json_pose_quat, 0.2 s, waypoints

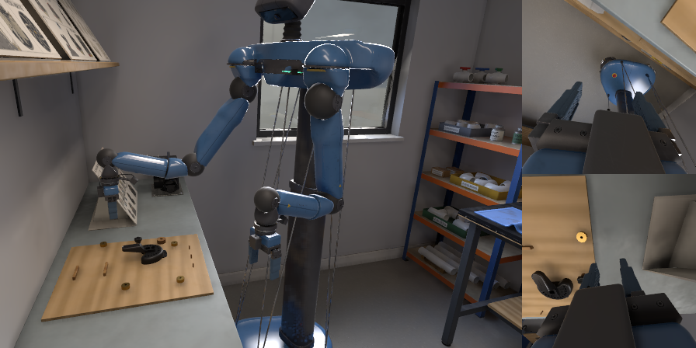R 582 -367 974, 0 -1 -100, -18 -98 1, 39. L 300 234 954, 0 0 -100, 0 -100 0, 94. Base. Camera 879 945 1541, -59 -75 -30, -80 60 4
{"right": {"position": [0.582, -0.367, 0.974], "rotation": [0.003, 0.996, -0.090, 0.000], "gripper": 0.039}, "left": {"position": [0.300, 0.234, 0.954], "rotation": [0.001, -1.000, -0.002, -0.001], "gripper": 0.094}, "base": [0.000, 0.000, 0.000]}

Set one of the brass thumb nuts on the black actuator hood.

{"right": {"position": [0.617, -0.337, 0.960], "rotation": [0.001, 0.997, -0.082, 0.003]}, "left": {"position": [0.299, 0.234, 0.954]}}
